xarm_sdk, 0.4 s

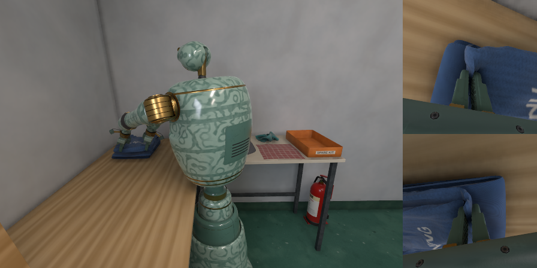R 590 67 862, 39 15 -91, -69 70 -18, 8. L 711 203 862, 42 19 -89, 70 -69 18, 7. Base. Camera -601 625 1357, 70 -64 -31, -68 -73 -4
right.set_servo_cartesian([590.4, 67.1, 862.2, -168.8, 21.8, -131.3])
right.set_gripper_position(61)
left.set_servo_cartesian([710.7, 202.6, 861.7, 168.3, -25.0, 50.4])
left.set_gripper_position(51)
base.move(0.0, 0.0, 0.0)

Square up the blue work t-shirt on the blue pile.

right.set_servo_cartesian([582.5, 72.9, 864.8, -168.7, 21.6, -131.3])
right.set_gripper_position(49)
left.set_servo_cartesian([704.1, 206.9, 864.4, 168.3, -24.7, 50.2])
left.set_gripper_position(49)
base.move(0.1, -0.1, 0.0)
